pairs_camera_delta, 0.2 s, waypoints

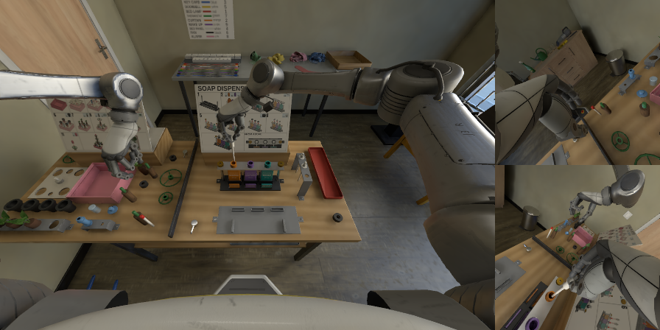R -61 -102 605, -5 64 76, -99 5 -11, 3, tips 16 38 134, 26 59 136, 6 55 135, -11 47 61. L -371 6 533, 1 64 77, 21 -75 62, 42, tips 14 -21 134, 25 -80 136, 7 -79 135, -11 -44 71. Base. Head 0 50. Camera 687, 0 -64 -77

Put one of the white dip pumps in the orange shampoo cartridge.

R: position x=+0 y=+2 z=+4 rotation rx=-0.3 ry=-1.5 rz=+1.3 grip=-3 thumb thumb_x=-2 thumb_y=+9 thumb_z=-3 index index_x=-2 index_y=-6 index_z=-2 middle middle_x=+0 middle_y=-3 middle_z=-1 ring ring_x=+0 ring_y=+0 ring_z=+0 | L: position x=+0 y=+0 z=+0 grip=+1 thumb thumb_x=+0 thumb_y=+0 thumb_z=-1 index index_x=+0 index_y=+0 index_z=+0 middle middle_x=+0 middle_y=+0 middle_z=+0 ring ring_x=+0 ring_y=+0 ring_z=+0 | base forward=+0 left=+0 turn_left=+0.0 | head pan=+0.1 tilt=+0.0
